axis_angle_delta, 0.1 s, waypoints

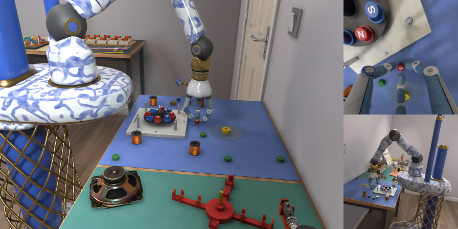R 454 109 31, 0 -1 -100, 88 48 -1, 25, tips 0 -21 147, 18 10 147, -18 10 147. Base. Camera 458 -787 471, -10 89 -44, 99 12 1

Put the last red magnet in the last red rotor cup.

position: 0.0 0.0 -0.6; rotation: 0.28 -0.79 -0.54 0.5; gripper: 1.8; thumb: 0.0 0.2 0.0; index: -0.3 -0.2 0.0; middle: 0.3 -0.2 0.0
base: 0.0 -0.1 0.0
